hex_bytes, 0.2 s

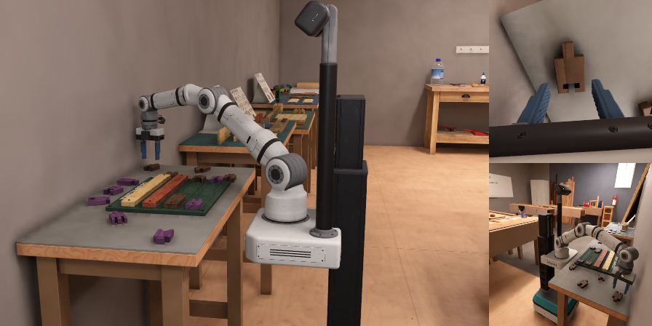R -397 446 2232, 0 100 0, 93 0 -38, 54. Base. Camera 505, 0 21 98, 100 0 0

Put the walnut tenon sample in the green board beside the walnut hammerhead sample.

8007FF90680080080082B800800800
